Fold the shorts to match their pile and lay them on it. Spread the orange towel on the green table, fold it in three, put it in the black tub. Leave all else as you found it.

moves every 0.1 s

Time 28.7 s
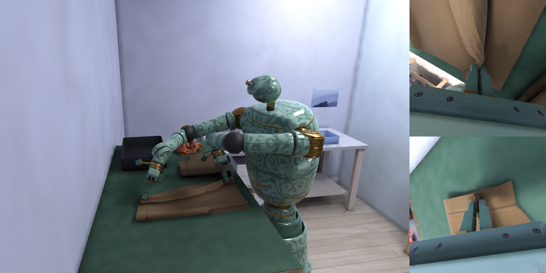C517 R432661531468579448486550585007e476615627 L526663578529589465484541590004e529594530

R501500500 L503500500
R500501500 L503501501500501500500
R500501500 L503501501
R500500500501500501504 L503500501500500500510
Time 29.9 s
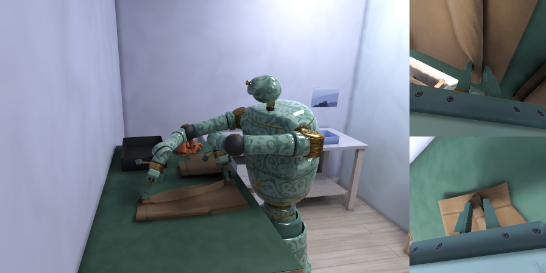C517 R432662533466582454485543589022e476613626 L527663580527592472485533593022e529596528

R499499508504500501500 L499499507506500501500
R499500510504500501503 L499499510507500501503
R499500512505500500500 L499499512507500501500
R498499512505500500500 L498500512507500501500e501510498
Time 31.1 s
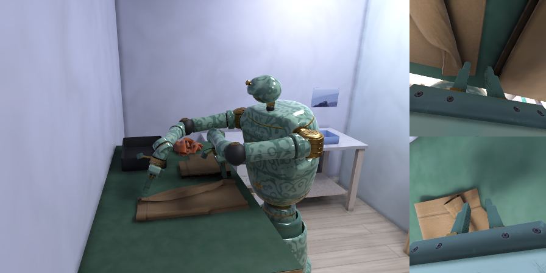C517 R431661547464589472483523596033e474607632 L524662593522598499483505598033e530604524

R505488509506500500500 L496488504501500502500
R506484508506500500503 L496483503502500502503
R507480508506500500500 L496479502
R507478508506500500503 L495477501501501502503
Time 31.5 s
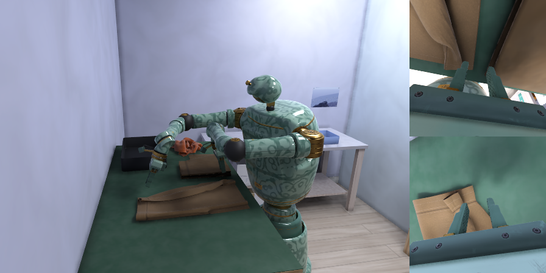C517 R433653551464591480483515597039e473600632 L522654594519598501483502599039e529600524

R507479508505500499500 L495478501501500502500
R507482506504500499500 L496481501501500502500
R505487504503500500500 L497486500
R503492503502500500500 L499491500
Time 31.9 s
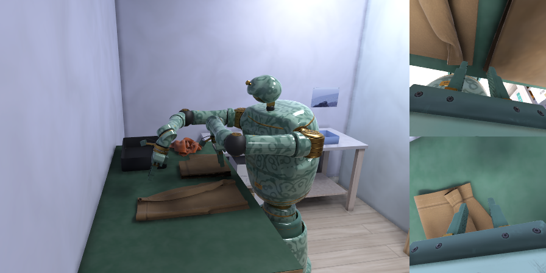C517 R436646553464592485483509598039e473594632 L520646595517599502484500599039e529594524

L500496500
hold
R500499500
hold
R501499499500500500503 L501500500500499500503
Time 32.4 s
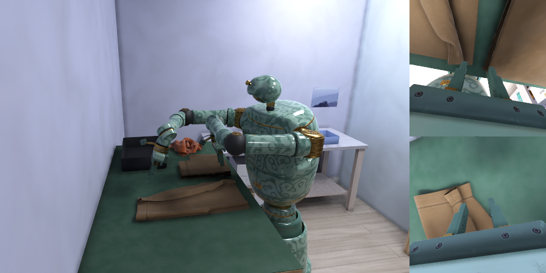C517 R436646554464592486483509598039e473593632 L520646595517598502484501599039e529593524

R502499498500501500500 L500500497500498500500e501505496
R504499496500504499505 L500500493500496501505
R507499492499508497500 L500499488499492501500
R510499488499511496507e502504484 L500499482498488501507
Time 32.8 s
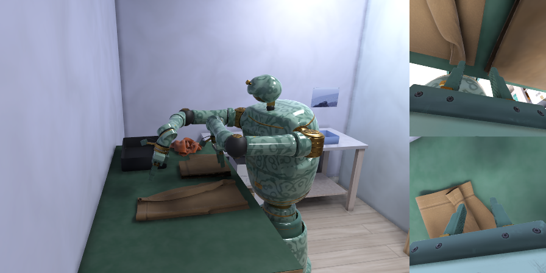C517 R437646551466593487490510599046e473593629 L520646592516599503477501597047e530595520

R511499485498514496500 L499499478498485501500
R512499484498516496507 L499500476498484501507
R513499484498517495500 L499500476497483502500
R513499485498517495507 L499499477497482502507
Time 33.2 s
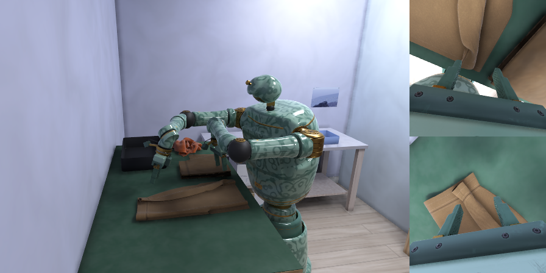C517 R442645545470595492514512598060e475594620 L519646581513599503454503589061e532596510

R513499486498516495500 L499499477498482501500
R513499486498516495507 L499500478498483501507
R513499486497516495500 L500500479497483501500
R512499487497516495507 L500499480497483502507e507505484
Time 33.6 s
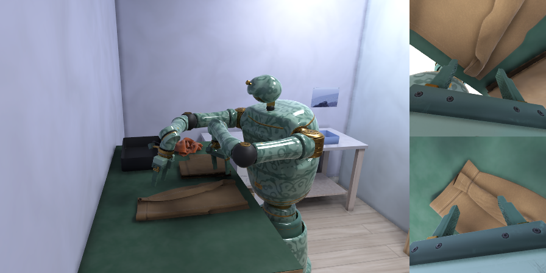C517 R448645538476597496539514591074e478594612 L519646571511599503432505573075e535597501

R512500488498517495500 L499499481497483502500
R512500488498517495507 L499500481497483501507
R511499489498516495500 L500500482498483501500
R511499490498516495505 L500500484498483502504
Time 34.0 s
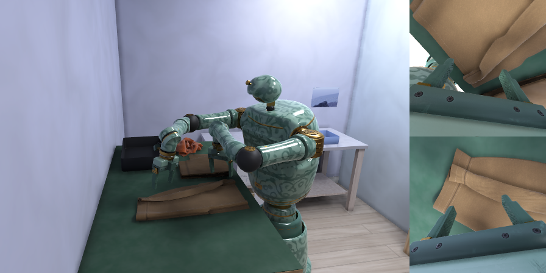C517 R453645533483599498562512578088e481594604 L519646563508600502415505552089e539598494

R511500490498517495500 L500500484498483502500
R511502490498517496504 L500501484498483501505
R512503491499517496500 L500503484499483501500
R513505491500517496505 L500506484499483502504
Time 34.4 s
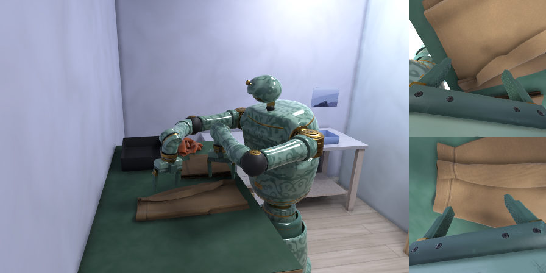C517 R458647529490600499581508558097e484596599 L518647556505600502404505528098e543600488

R513507491500516497500 L500508485499483502500
R512509492499516497504 L500509486499483502504
R510511494499517496500 L500511488498483502500e508513492
R509513495499517496503 L500513490498484502504
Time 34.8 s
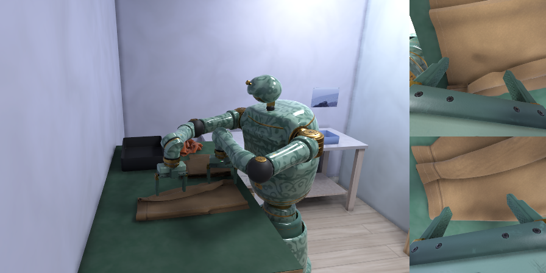C517 R463651525496600501593504536106e487598594 L518651549502600501400502502106e547605484

R507515496499515497500 L500515494499485502500
R504516498499513497500 L500517497499487501500
R502519499500508498500 L500520499500492501500
R501522500 L500521500
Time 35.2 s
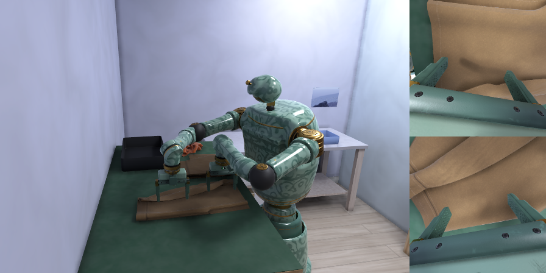C517 R465658524500600500599499517109e489603592 L518659547500600500401500483110e549611482

R501518500 L501517500
R500511501 L501511501
R500505501 L501505501
hold
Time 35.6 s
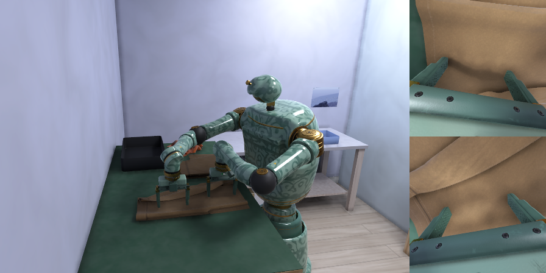C517 R465664524500600501599500517109e490607592 L518665547500600500401500483110e550614482

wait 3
L500500500
R500500500
L501501500
R501500500
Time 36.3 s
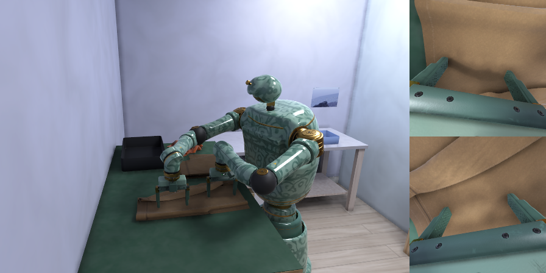C517 R465665524500600500599500517109e490607592 L518665547500600500401500483110e550614482

R501500500
R501501501 L500500501
hold
R500500500
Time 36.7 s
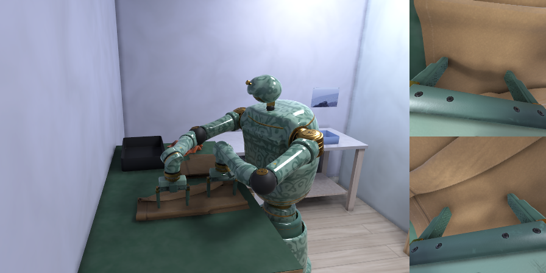C517 R465665524500600500599500517109e490607592 L518665547500600500401500483110e550615483

R500500500 L501501500
hold
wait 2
L500499501
R500500502 L500499502
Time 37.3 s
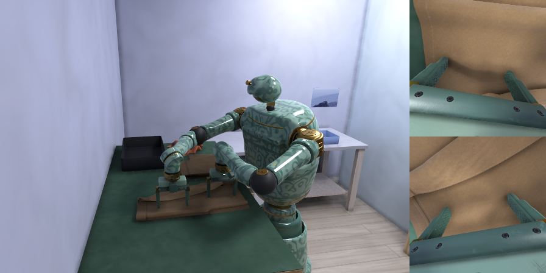C517 R465665524500600500599500517109e490607592 L518665547500600500401500483110e550615483

R500500504 L499500504
R499500506 L499501505
R499501506499500500500 L500501506
R500501506 L500500506
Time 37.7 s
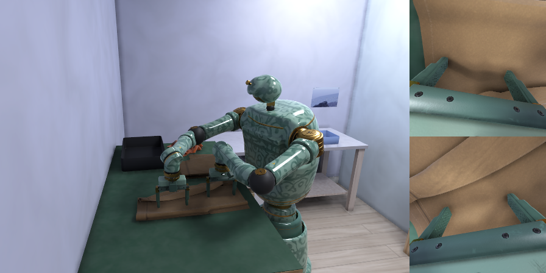C517 R464666526500600500599500517109e488608595 L518666549500600500401500483110e549615484

R500500506 L499500505
R499500506 L499500505
R499500506 L499499506500501499500
R500499506 L499499506
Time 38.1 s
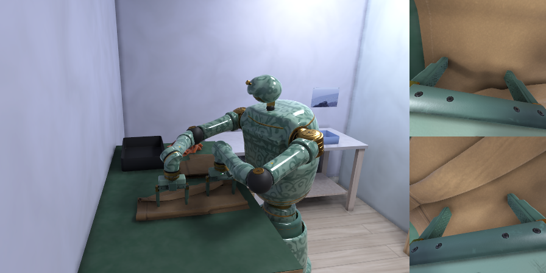C517 R464666529500600500599500517109e486608598 L517666551500600500401500483110e547615486

R499499506 L500500505
R499500505 L500500505
R499500505 L499499506
R499499506 L499499506
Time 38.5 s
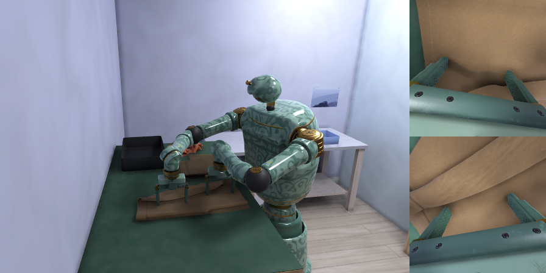C517 R463666531500600500599500517109e484609601 L517666554501600500401501484110e546615488

R499499507 L499499506
R499499506 L499500506
R499500505 L499500505
R499500506 L500499505
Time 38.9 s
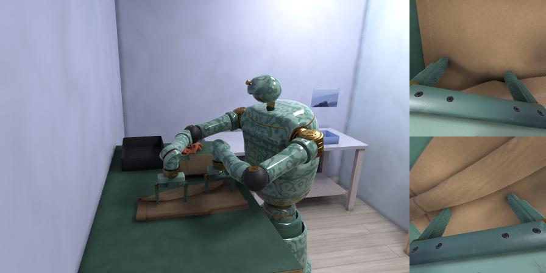C517 R463666533500600500599500517109e483609604 L516666556501600500401501484110e544615490

R500499506 L500499505
R499499506 L499500506
R499499506 L499500506
R499499506 L499499505
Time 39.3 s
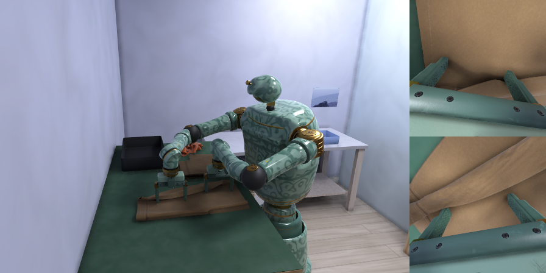C517 R462666536500600499599500517109e481609606 L515666559501600500401501484110e543615492

R499499505 L499499505
R499500505 L499500506
R499500506 L500500506
R499499506 L500499505
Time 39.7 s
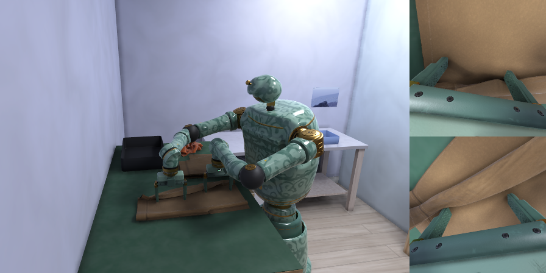C517 R461666538500600499599500517109e480609609 L515666561501600500401501484110e542615494

R499499506 L499499505
R499499506 L499499506
R499500506 L499500506
R500499505 L499500505
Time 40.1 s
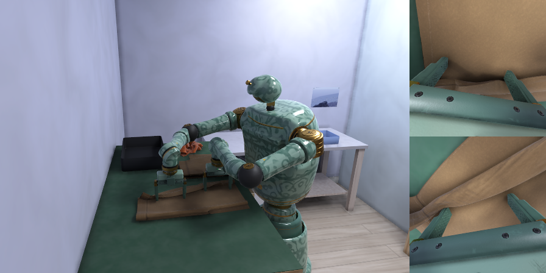C517 R461666541500600499599500517109e479609611 L514666563501600500401501484110e541615496

R499499505 L499500505
R499499506 L500499505
R499500506 L500499506
R499500506 L499499506
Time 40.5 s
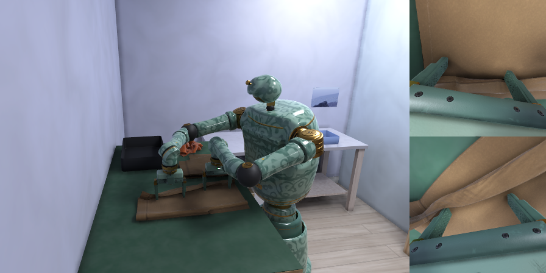C517 R460666543500600499599500517109e478609614 L514666566501600500401501484110e539615498

R499499506 L499500505
R499499506 L499500505
R499499505 L499500505
R499500505 L499499505
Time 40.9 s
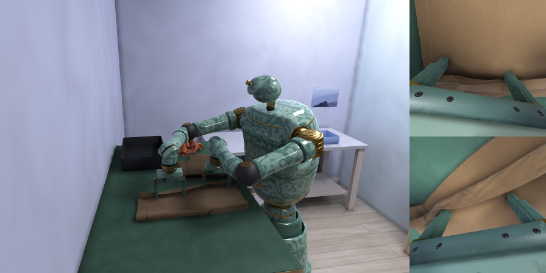C517 R459666545500600499599500517109e478609616 L513666568501600500401501484110e538615500

R499500506 L499499505
R499499506 L499499506e498503506
R500499506 L500500506
R499499505 L500500505
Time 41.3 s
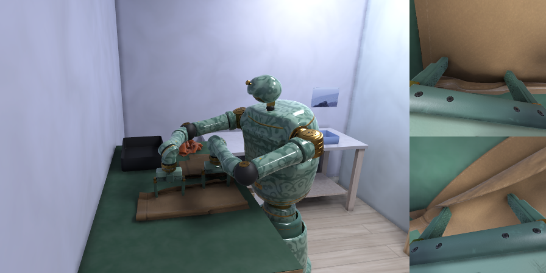C517 R459666548500600499599500517109e477609619 L513666570501600500401501484110e538616503

R499499505 L499499505
R499499506 L499499506
R499500506 L499500506
R499500506 L499500505
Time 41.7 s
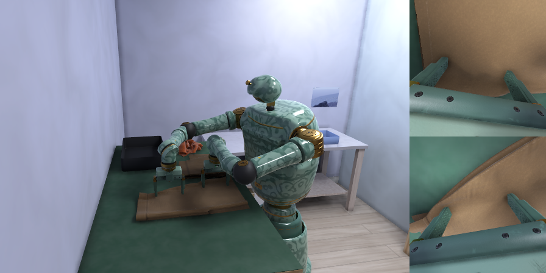C517 R458666550500600499599500517109e476609621 L512666572501600500401501484110e537616505

R499499506 L499500505
R499499505 L499499505
R499499505 L500499505
R499500506 L500499505
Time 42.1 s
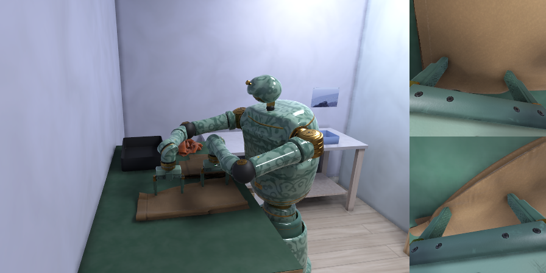C517 R457666553500600499599500517109e476609623 L511666574501600500401501484110e536616507

R499500506 L499500505
R499499506 L499500505
R499499505 L499500506
R499499505 L499499506e497495505
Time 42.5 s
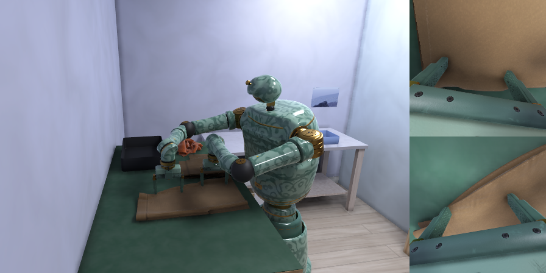C517 R457666555500600499599500517109e475609626 L511666577501600500401501484110e535616509

R499500506 L499499505
R499500506 L499499505
R499499505 L499500505
R499499505 L499500505
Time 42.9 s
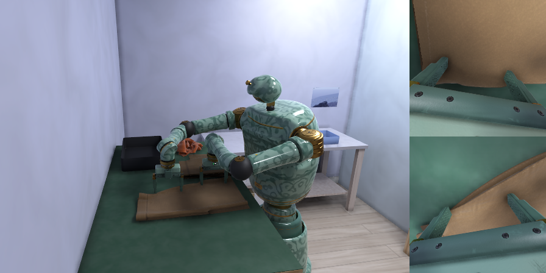C517 R456666557500600499599500517109e475609628 L510666579501600500401501484110e534614511

R499499506 L499499505
R499500506 L499499505
R499500506e500504505 L499499506
R499499505 L500500506
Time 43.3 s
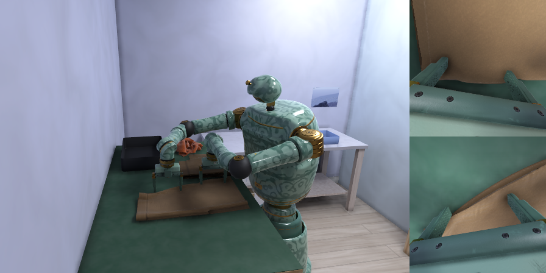C517 R455666560500600499599500517109e475610630 L509666581501600500401501484110e533614513

R499499506 L499500505
R498499506 L499499505
R499500505 L499499505
R499500505 L499500505
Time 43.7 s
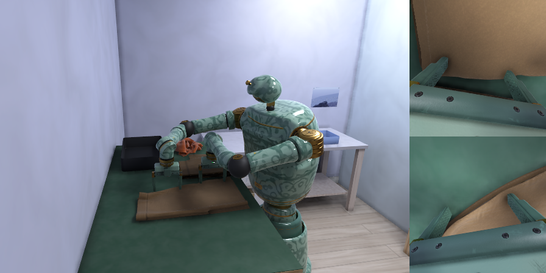C517 R455666562500600499599500517109e474610633 L509666583501600500401501484110e533614516

R499499506 L499500505
R499499506 L499499505
R499499505 L499499505
R499500505 L499499505
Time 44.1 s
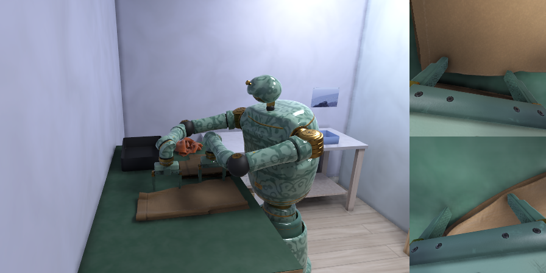C517 R454666565500600499599500517109e474610635 L508666586501600500401501484110e532614518

R499500506 L499500505
R498499506 L499500506
R498499506 L499500505
R499499505 L499499505
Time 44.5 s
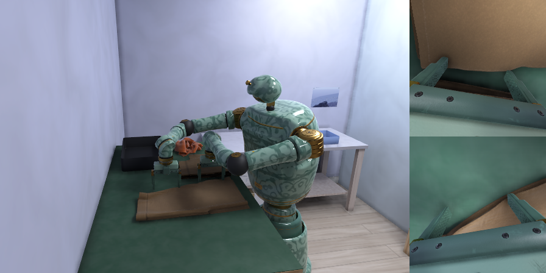C517 R453666567500600499599500517109e474610637 L507666588501600500401501484110e532614520

R499499505 L499499505
R499499505 L499500504
L500500503
R500500502
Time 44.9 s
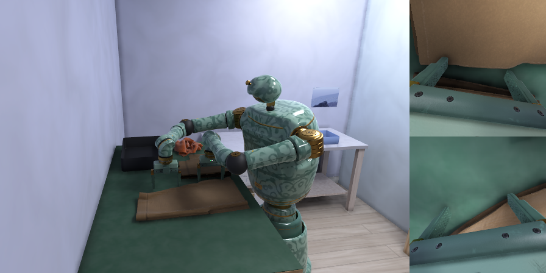C517 R452666569500600499599500517109e474610639 L507666590501600500401501484110e532614522

hold
hold
hold
R501495500 L500495499
